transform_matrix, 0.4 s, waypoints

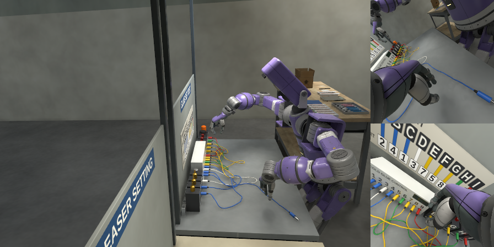R 462 -349 224, 0 0 -100, 98 -18 0, 27, tips 15 26 124, 23 68 126, 6 67 126, -10 40 66. L 301 224 89, -4 0 -100, 11 99 0, 26, tips 14 -26 124, 24 -68 126, 6 -67 125, -10 -40 66. Base. Camera 745 1429 899, -4 -95 -32, -100 6 -5
right matrix: 0.175 0.985 0.001 0.462 0.985 -0.175 -0.001 -0.349 -0.001 0.001 -1.000 0.224; gripper: 0.027; thumb: 0.015 0.026 0.124; index: 0.023 0.068 0.126; middle: 0.006 0.067 0.126; ring: -0.010 0.040 0.066
left matrix: -0.993 0.107 -0.043 0.301 0.107 0.994 0.004 0.224 0.043 -0.001 -0.999 0.089; gripper: 0.026; thumb: 0.014 -0.026 0.124; index: 0.024 -0.068 0.126; middle: 0.006 -0.067 0.125; ring: -0.010 -0.040 0.066
base: 0.000 0.000 0.000

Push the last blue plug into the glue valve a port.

right matrix: 0.175 0.985 0.001 0.462 0.985 -0.175 -0.001 -0.349 -0.001 0.001 -1.000 0.225; middle: 0.006 0.068 0.126; ring: -0.010 0.041 0.065
left matrix: -0.667 0.745 -0.032 0.237 0.743 0.668 0.041 0.249 0.052 0.004 -0.999 0.087; gripper: 0.027; thumb: 0.015 -0.027 0.124; index: 0.025 -0.067 0.125
